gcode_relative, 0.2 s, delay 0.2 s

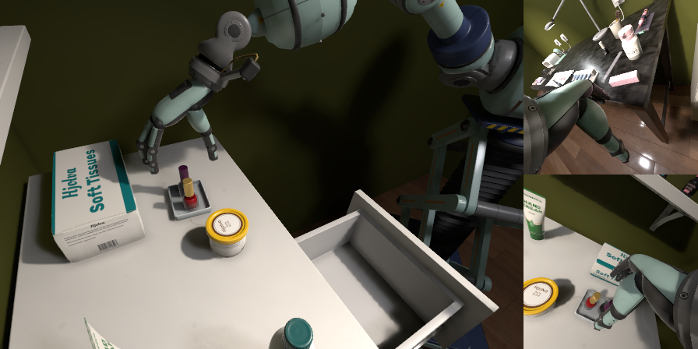R 525 -758 968, 8 7 -99, 62 -78 -1, 87, tips 15 -4 125, 21 99 125, 4 98 125, -12 99 122. L 608 -20 951, 0 0 -100, -100 0 0, 96, tips 15 12 123, 21 -106 124, 4 -106 125, -13 -107 122. Camera 866 -536 1263, -75 -17 -64, -27 96 6

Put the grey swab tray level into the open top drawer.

T1 G91 G1 X-1.2 Y-2.0 Z-20.8 A0.0 B0.0 C0.0 S87.6
